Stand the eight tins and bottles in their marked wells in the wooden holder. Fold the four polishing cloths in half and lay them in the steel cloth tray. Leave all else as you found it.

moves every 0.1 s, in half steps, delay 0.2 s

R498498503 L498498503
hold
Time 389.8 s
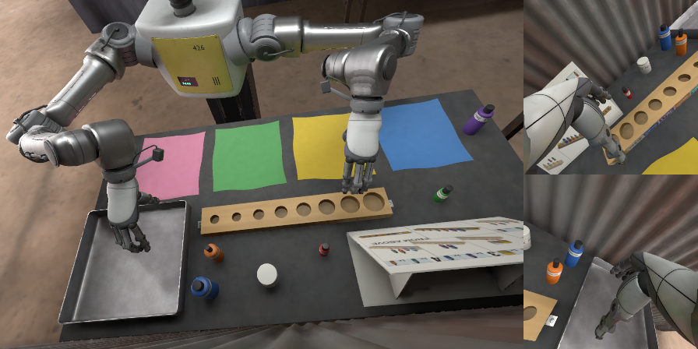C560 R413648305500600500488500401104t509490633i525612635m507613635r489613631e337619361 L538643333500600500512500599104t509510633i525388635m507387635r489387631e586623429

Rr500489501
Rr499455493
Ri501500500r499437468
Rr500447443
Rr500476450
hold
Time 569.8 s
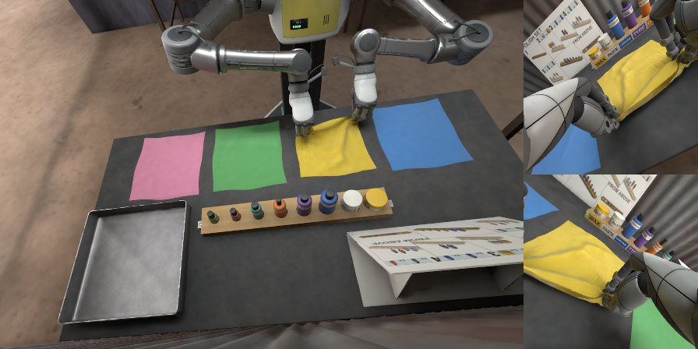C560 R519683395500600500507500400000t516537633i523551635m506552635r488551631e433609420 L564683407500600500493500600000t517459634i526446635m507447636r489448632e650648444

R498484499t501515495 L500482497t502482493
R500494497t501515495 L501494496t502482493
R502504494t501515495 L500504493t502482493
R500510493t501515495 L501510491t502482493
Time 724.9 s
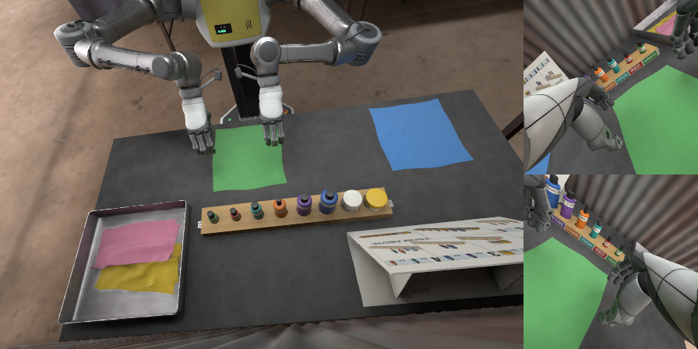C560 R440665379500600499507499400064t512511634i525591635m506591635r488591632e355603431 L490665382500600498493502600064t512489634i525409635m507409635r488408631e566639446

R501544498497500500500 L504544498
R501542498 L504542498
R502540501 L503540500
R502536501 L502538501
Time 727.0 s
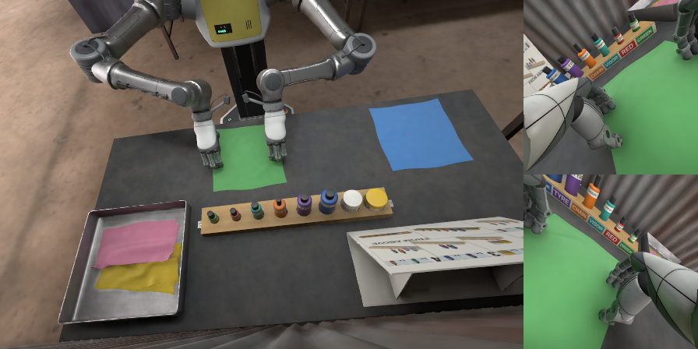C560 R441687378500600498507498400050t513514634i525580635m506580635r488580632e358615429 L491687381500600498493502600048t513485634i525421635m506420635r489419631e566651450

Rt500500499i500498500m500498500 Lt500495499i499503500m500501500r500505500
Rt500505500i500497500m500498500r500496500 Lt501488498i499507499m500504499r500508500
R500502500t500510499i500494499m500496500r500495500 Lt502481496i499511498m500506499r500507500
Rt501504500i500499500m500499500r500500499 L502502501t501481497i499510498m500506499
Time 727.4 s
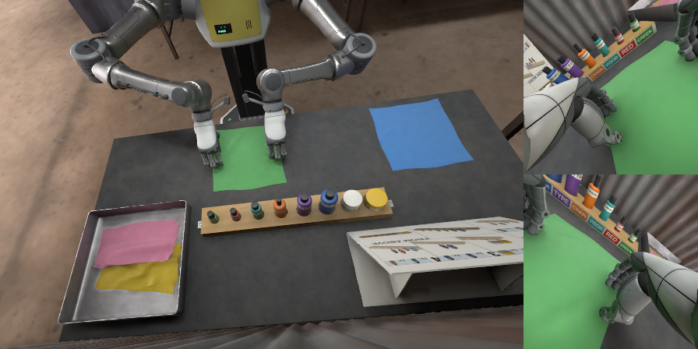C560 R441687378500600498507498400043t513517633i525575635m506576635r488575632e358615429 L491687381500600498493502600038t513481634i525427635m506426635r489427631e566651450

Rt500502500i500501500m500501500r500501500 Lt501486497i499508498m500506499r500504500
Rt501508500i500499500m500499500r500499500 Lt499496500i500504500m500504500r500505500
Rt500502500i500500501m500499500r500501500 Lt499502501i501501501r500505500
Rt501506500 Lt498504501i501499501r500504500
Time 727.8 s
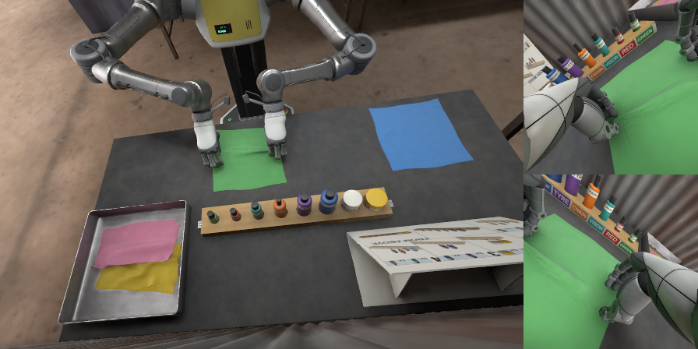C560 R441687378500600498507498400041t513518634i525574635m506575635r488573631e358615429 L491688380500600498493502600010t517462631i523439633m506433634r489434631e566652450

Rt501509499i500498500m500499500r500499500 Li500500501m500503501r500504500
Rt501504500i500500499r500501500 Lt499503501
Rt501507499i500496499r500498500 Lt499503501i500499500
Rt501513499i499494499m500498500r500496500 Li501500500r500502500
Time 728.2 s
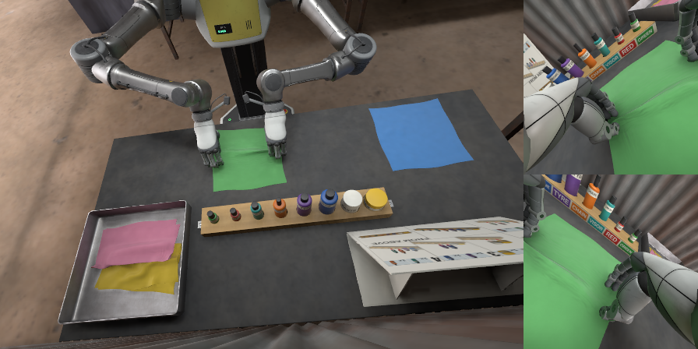C560 R441687378500600498507498400039t513518634i525573636m506574635r488573631e358615429 L491688380500600498493502600013t516465632i524438634m506434635r489439631e567652450

Rt502520497i499490498m500496499r500494500 Lr500502500
Rt500503500i500502500m500501500r500502500 Li500500501
Rt500506499i500499500m500498500r500501500 Lt500501501
Rt500499501i501509502m500503501r500505500
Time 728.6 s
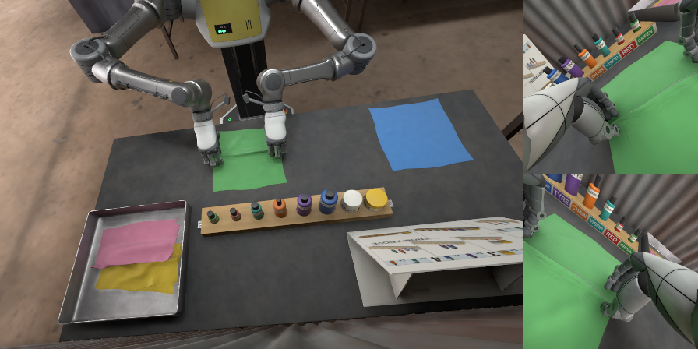C560 R441688378500600498507498400023t515529633i524564634m506571634r488568631e358615429 L491687380500600498493502600015t516468633i525438635m507435636r489442631e567652450

Lm500502500
Li500501500m500503500r500501500
Rt500499501
Lr500502500
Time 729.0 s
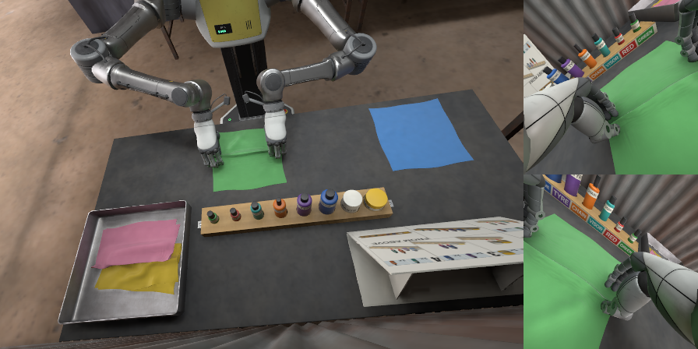C560 R441687377500600498507498400029t515528634i525573636m506573635r488574631e358615429 L491687380500600498493502600015t516468634i525438635m507435636r489442631e567652450

Rt500502501i500495500m500497500r500496500 Lt500496499i500503499m500504499
Rt501505500i500494500m500495500r500495500 Lt501490497i499506498m500506498
Ri500494500m500495500r500495500 Lt501484496i499509497m500507498
Rt501506500i500494500m500495500r500495500 Lt501486496m500506498
Rt501506500i500494500m500495500r500495500 Lt500490497i499506498r500501500
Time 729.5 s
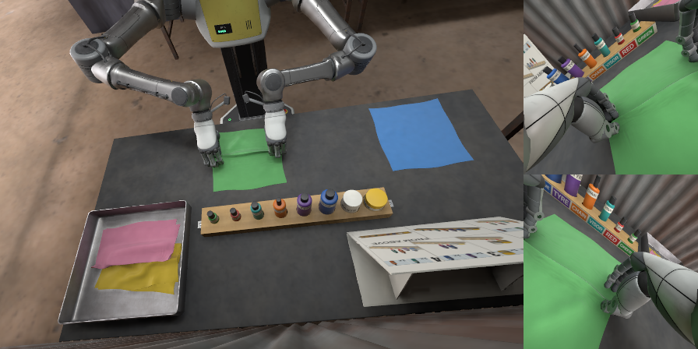C560 R441687377500600498507498400024t515529635i525569636m506570635r488570631e358615429 L491688380500600498493502600005t517462632i524443634m507439635r489444631e567652450

Rt500501500i500494500m500495500r500495500 Lt500490497i499507498m499505499r500502500
Rt500501499i500493500m500495500r500495500 Lt500490497m499504499
Ri500493500m500495500r500495500 Lt500489497i499508498m500504499r500502500
Ri500493499m500495500r500495500 Lt501488496i498508497m500505498r500502500
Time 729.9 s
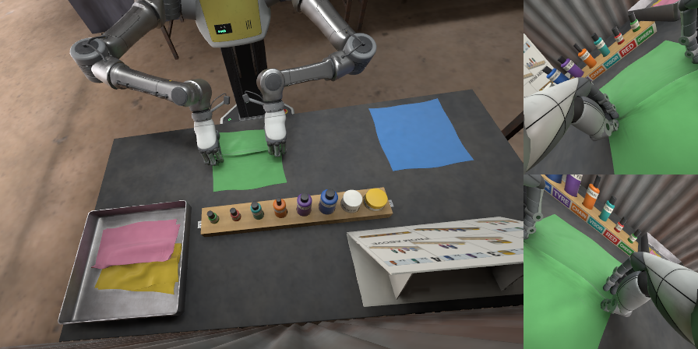C560 R441687378500600498507498400017t515530635i525562636m506564635r488564631e358615429 L491688381500600498493502600000t517459632i524444634m506442635r489445631e566652450

Ri500493499m500495500r500495500 Lt501488496r500502500
Ri500495499m500495500r500495500 Lt501487496i498508497m500505498r500502500
Rm500495500r500495500 Lt501487496
Rm500494500r500495500 Lt501487496i499509497
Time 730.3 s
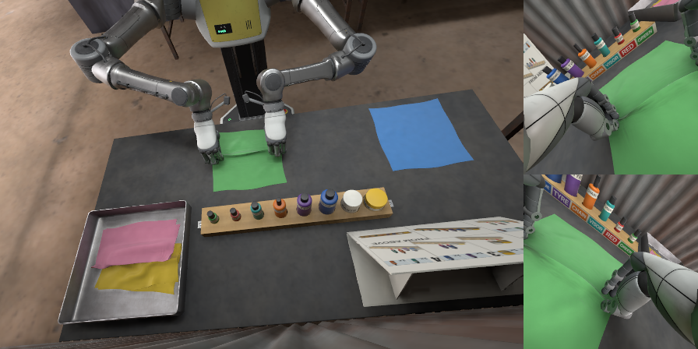C560 R441687377500600498507498400010t515529634i525553635m506558636r488558631e358615429 L491688380500600498493502600000t517460633i524445635m506443635r489448632e566652450

Rt501504499i499499499m500498499r500496500 Lt501486495m499505498
Rt501511498i498496498m500497498 Lt501486495
Rt502516496i498493497m500496497 Lt501486495i498509496m499506498
Rt502519495i498492497m500494497 Lt501486495
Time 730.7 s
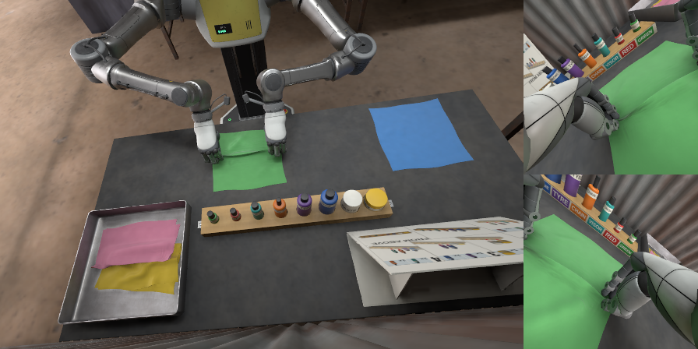C560 R441687377500600497507497400005t515531634i525550634m506555636r488552632e358615429 L491687380500600498493502600000t517460633i525445635m507443635r489449632e567652450

Rt502517495 Lt501486495
Rt502517495 Lt501486495
R500504500t502518494 Lt501486495
Rt502518494m499496498 Lt501486495
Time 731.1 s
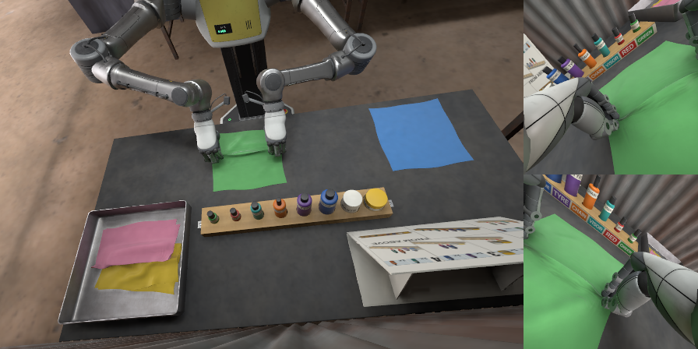C560 R441687377500600498507498400000t516535634i524548634m507553634r488551632e358615429 L491687380500600498493502600000t517460633i525445635m506444635r489449632e566652450

Rt502518494 Lt501486495
Rt502518494 Lt501486495
Rt502518495 Lt501486495
Rt502518495 Lt501486495
Rt502518494 Lt501486495
Rt502518494m500496498 Lt501486495
Rt502518494 Lt501486495
Rt502518494 Lt501486495
Rt502518494 Lt501486495
Rt502518494 Lt501486495
Rt502518494 Lt501486495
Rt502518494 Lt501486495
Rt502518494 Lt501486495
R500502500t502518494 L500500503t501486495
R500500500t502518494 L500498503t501486495
R502498501t502518494 L500496500t501485495
R502494501t502518494 L499494502t501485495
R500492503t502518494 L499492502t501485495
R500490503t502518495 L499490502t501485495i498510496
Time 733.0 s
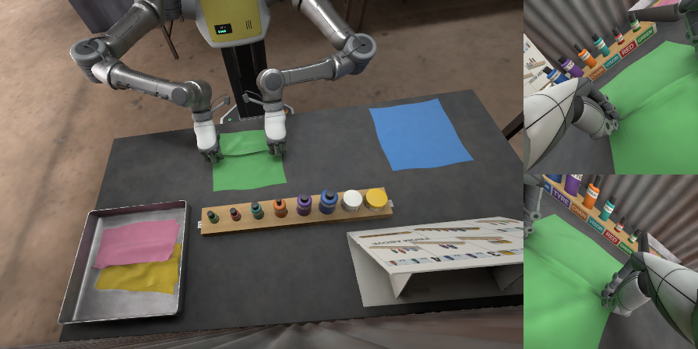C560 R441687377500600498507498400000t516535634i524548634m507553634r488551632e358615429 L491687380500600498493502600000t517460633i525445635m506444635r489449632e566651450

R500488503t502517495 L499488502t501485495
R500488503t502517495m499496499 L499486502t501485495
R500488503t502517495 L499486502t501485495
R500486500t502517494m500495498 L500486503t501485495
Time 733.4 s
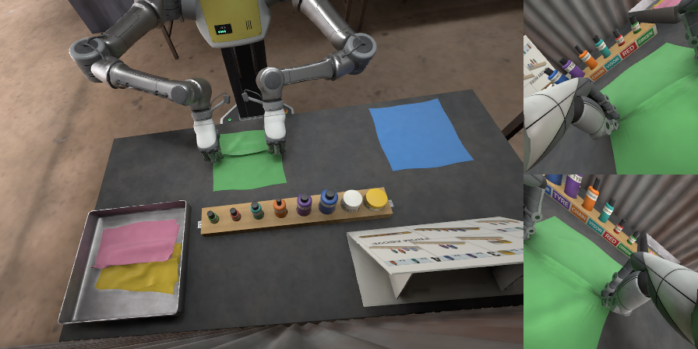C560 R441686377500600498507498400000t516536634i525549634m507552634r488551632e358614429 L491686380500600498493502600000t517460633i525445635m506444635r489449632e566651449

R500484500t502517494 L500486503t501485495
R500486503t502517494 L499486502t501485495m500506497
R500490503t502517494 L499490502t501485495
R500494503t502517495 L499494502t501485495
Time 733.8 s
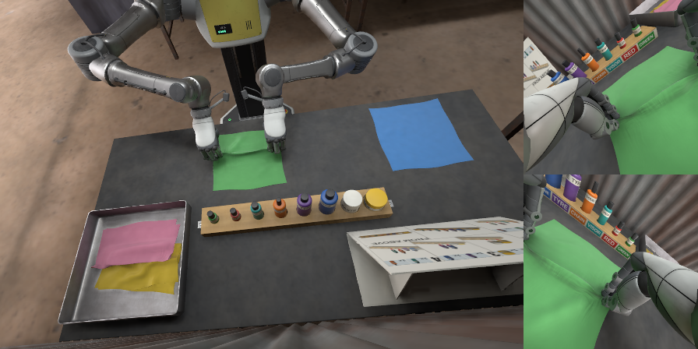C560 R441683377500600498507498400000t516536634i525549634m507552635r488551632e357613429 L491683380500600498493502600000t517460634i525445635m506444636r489449632e566649449

Rt502517495m499495498 Lt501485494
Rt502517494 Lt501485494
Rt502518494 Lt501485494
Rt502518494 Lt501485495
Rt502518494 Lt501485495
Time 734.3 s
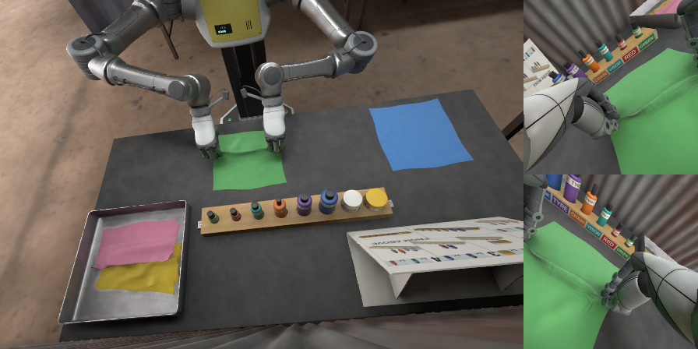C560 R441682377500600498507498400000t516537634i525549634m507552635r488551632e357612429 L490682380500600498493502600000t517460633i525445635m506444635r489449632e566649449

Rt502518494 Lt501485495
R499496502t502518494 L500496503t501485495
R499492502t502518494 L500492503t501485495
R500486503t502518494 L499488502t501485494
R500482503t502518494 L499482502t501485494
R502478501t502518494 L499476502t501485494
R500474503t502518494 L500472503t501485495
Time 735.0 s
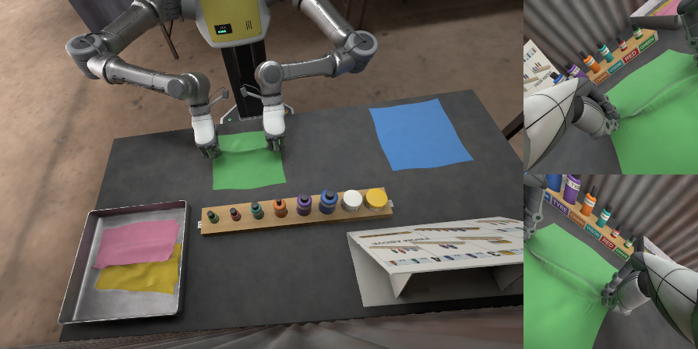C560 R441680377500600498507498400000t516537634i525549634m507552635r488551632e357611429 L490680380500600498493502600000t517460633i525445635m506444635r489449632e566648448

R500470503t502518494 L500470503t501485495
R499466502t502518494 L499466502t501485495
R499462502t502518494 L498464503t501485495
R500460503t502518494 L499460502t501485495e499474492
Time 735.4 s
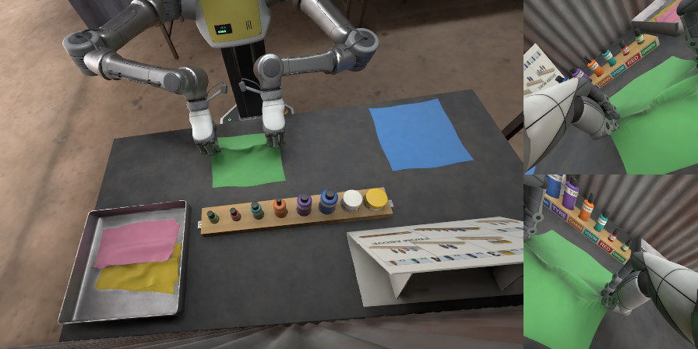C560 R442674377500600497507497400000t516537634i525549634m507552635r488551632e357609429 L490674380500600498493502600000t517460633i525445635m506444635r489449631e566645447

R502458501t502518494 L500458503t501485495
R500458503t502518494 L500458503t501485495
R499458502t502518494 L500458503t501485495
R499458502t502518494 L502456501t501485494
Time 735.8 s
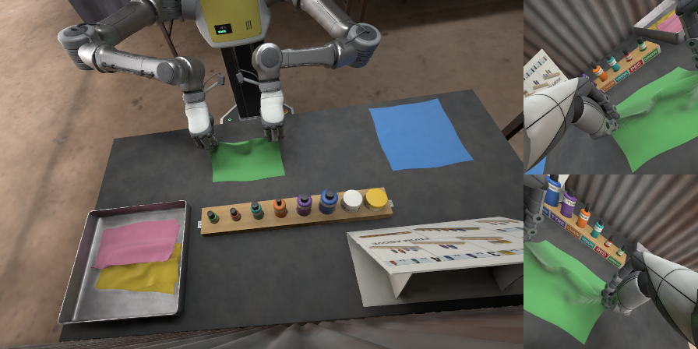C560 R442666377500600497507497400000t516537634i525549634m507552635r488551632e357604430 L490666380500600498493502600000t517460634i525445635m506444635r489449631e566640446

R500458503t502518494 L499456502t501485494
R500458503t502518494 L499456502t501485494
R500456503t502518494 L500458503t501485495
R500458503t502518494 L500458503t501485495
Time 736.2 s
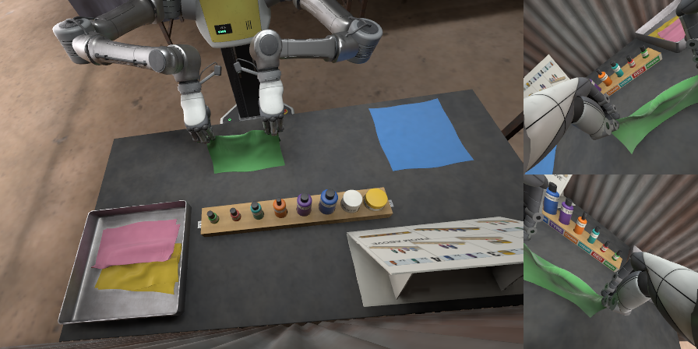C560 R442657377500600498507497400000t516537634i525549634m507552635r488551632e356600431 L490657380500600498493502600000t517460633i525445635m506444635r489449631e565635444

R500458503t502518494 L499458502t501485495
R500458500t502518494 L499458502t501485495
R499458502t502518494 L499458502t501485495
R499458502t502518494 L500458503t501485495e498468496
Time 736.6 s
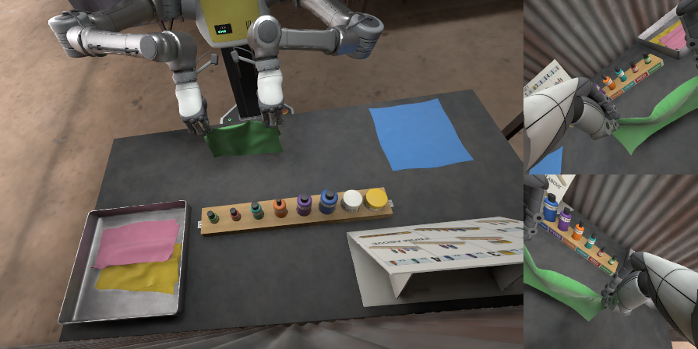C560 R442648377500600498507498400000t516537634i525549634m507552635r488551632e357596432 L490648380500600498493502600000t517460633i525445635m506444635r489449631e564630443

R500460503t502518494 L500458503t501485495e496470495
R500464503t502518494e506484502 L500464503t501485495
R500472503t502518494e504484501 L500472503t501485494
R500480503t502518494 L500480503t501485494
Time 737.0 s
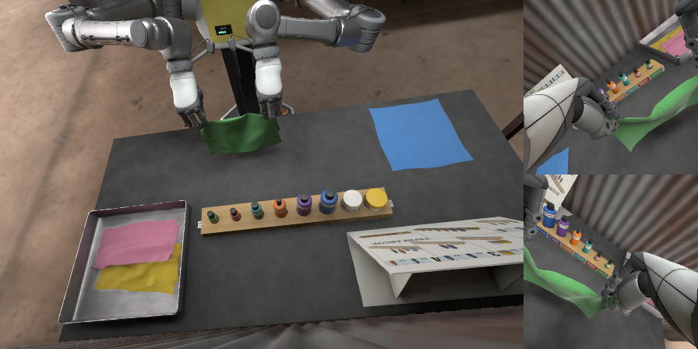C560 R442640377500600498507498400000t516537634i525549634m507552635r488551632e357592433 L490640380500600498493502600000t517460634i525445635m506444635r489449631e564624442

Rt502518494 L500492503t501485494
R500494500t502518494 Lt501485495
Rt502518494 Lt501485495
R500498503t502518494 Lt501485495
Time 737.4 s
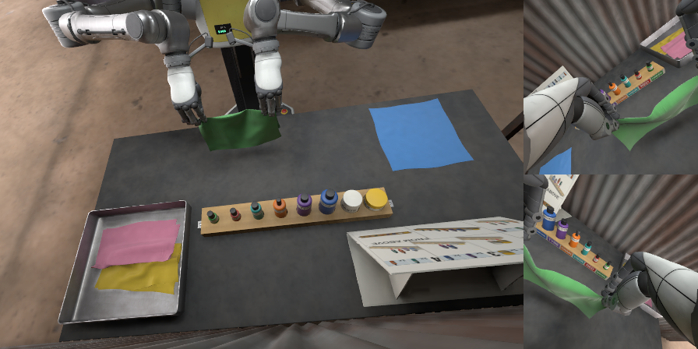C560 R442637377500600498507498400000t516537634i525549634m507552635r488551632e357589434 L490637380500600498493502600000t517460633i525445635m506444635r489449631e563621442

Rt502518494 Lt501485495
Rt502518494 Lt501485495
Rt502518494 Lt501485495
Rt502518494 Lt501485495
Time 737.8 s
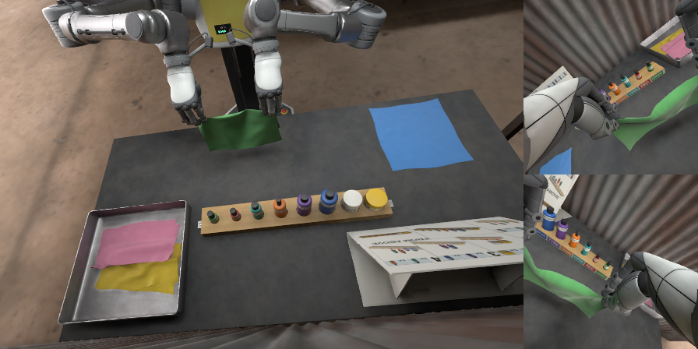C560 R442637377500600498507498400000t516537634i525549634m507552635r488551632e357589434 L490637380500600498493502600000t517460633i525445635m506444635r489449631e563621442

Rt502518494 Lt501485495
Rt502518494 Lt501485495
Rt502518494 Lt501485494
Rt502518494 Lt501485494
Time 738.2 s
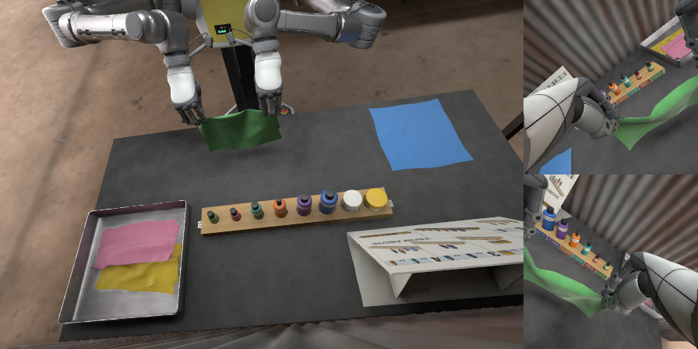C560 R442637377500600498507498400000t516537634i525549634m507552635r488551632e357589434 L490637380500600498493502600000t517460634i525445635m506444635r489449631e563621442

Rt502518494 Lt501485494 B503495500
Rt502518494 Lt501485495 B508488500
Rt502518494 Lt501485495 B513479500
Rt502518494 Lt501485495 B517471500
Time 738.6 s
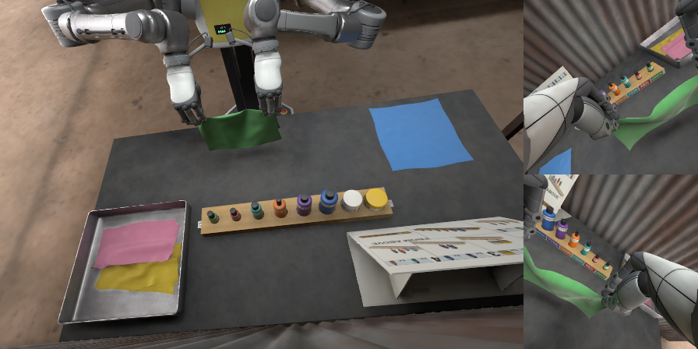C560 R441636377500600497507497400000t516537634i525549634m507552635r488551632e356589433 L490636380500600498493502600000t517460633i525445635m506444635r489449631e563621441

Rt502518494 Lt501485495 B521464500
Rt502518494 Lt501485495 B526458500
Rt502518494 Lt501485495 B529452500
Rt502518494 Lt501485495 B532447500
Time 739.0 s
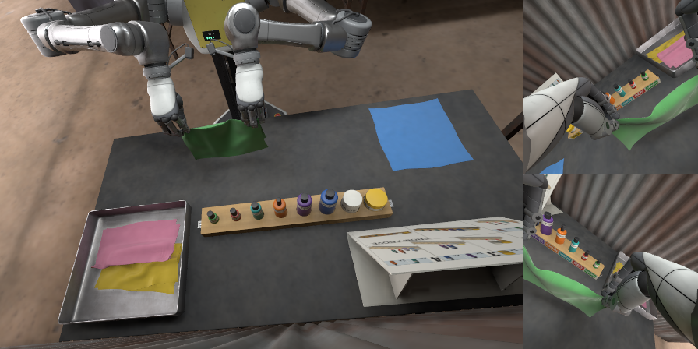C560 R427637367500600498507498400000t516537634i525549634m507552635r488551632e345590425 L476637370500600498493502600000t517460633i525445635m506444635r489449631e551621433

Rt502518494 Lt501485495 B534444499
Rt502518494 Lt501485495 B535442499
Rt502518494 Lt501485494 B535441499
Rt502518494 Lt501485494 B535441500
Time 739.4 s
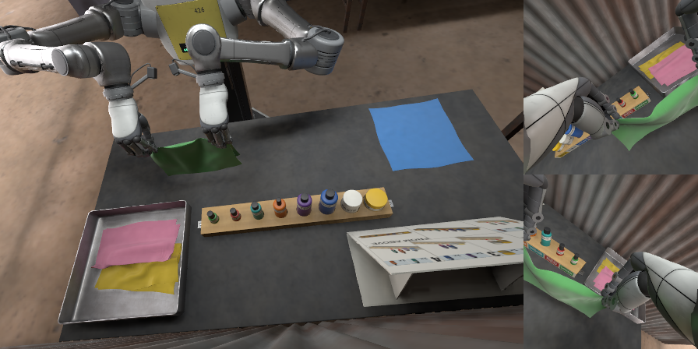C560 R405637351500600498507498400000t516537634i525549634m507552635r488551632e324589410 L454637354500600498493502600000t517460634i525445635m506444635r489449631e530621418

Rt502518494 Lt501485494 B535442500
Rt502518494 Lt501485495 B533445500
Rt502518494 Lt501485495 B531450499
Rt502518494 Lt501485495 B528455499
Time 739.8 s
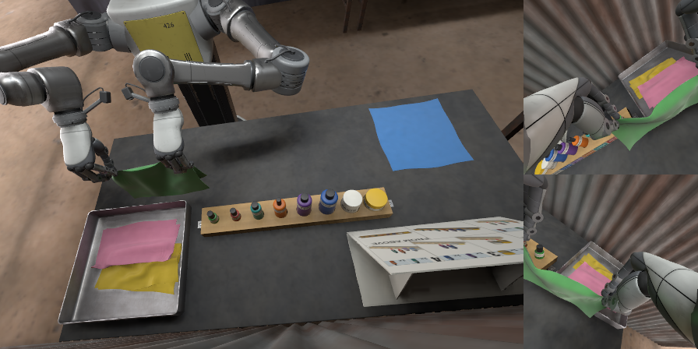C560 R381637335500600498507498400000t516537634i525549634m507552635r488551632e299589393 L429637338500600498493502600000t517460633i525445635m506444635r489449631e506621401

Rt502518494 Lt501485495 B524460500
Rt502518494 Lt501485495 B519467500
Rt502518494 Lt501485495 B515475500
Rt502518494 Lt501485495 B510483500
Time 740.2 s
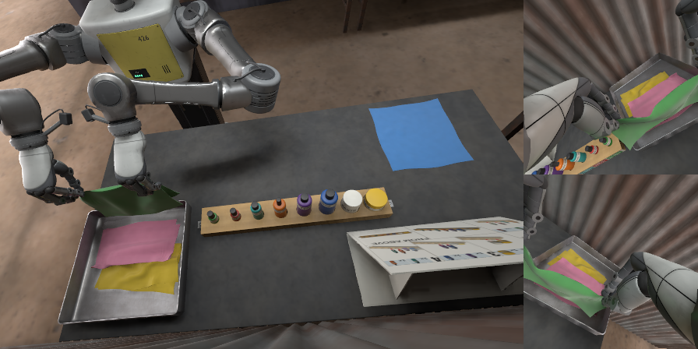C560 R362637322500600498507498400000t516537634i525549634m507552635r488551632e280589380 L411637325500600498493502600000t517460633i525445635m506444635r489449631e486621387

Rt502518494 Lt501485495 B505491500
Rt502518494 Lt501485495
Rt502518494 Lt501485494
Rt502518494 Lt501485494
